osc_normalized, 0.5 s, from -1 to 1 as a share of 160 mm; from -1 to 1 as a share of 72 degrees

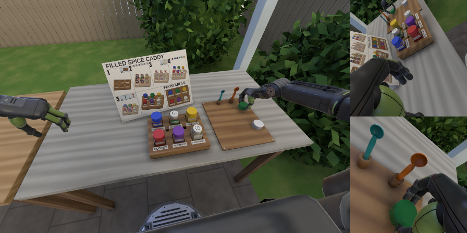R 550 -495 40, 1 0 -100, 100 -8 1, 44, tips 15 15 124, 24 74 125, 6 74 125, -10 40 65, -21 39 59. L 412 332 211, -1 0 -100, -17 99 0, 61, tips 15 -9 125, 24 -85 126, 6 -85 126, -10 -40 66, -21 -39 60. Base. Head -11 50. Camera 99 -15 571, 63 -12 -77, -19 -98 0

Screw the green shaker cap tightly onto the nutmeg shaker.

[-0.242, 0.507, 0.285, 0.005, 0.001, 0.476, 0.42, 0.000, 0.000, 0.000, 0.003, -0.012, -0.003, 0.000, -0.012, -0.002, 0.001, 0.000, -0.024, 0.003, 0.008, -0.015, 0.000, 0.000, 0.000, 0.000, 0.000, 0.000, -0.27, 0.000, 0.000, 0.000, 0.000, 0.000, 0.000, 0.000, 0.000, 0.000, 0.000, 0.000, 0.000, 0.000, 0.000, 0.000, 0.000, 0.000, 0.000, 0.000, 0.000]
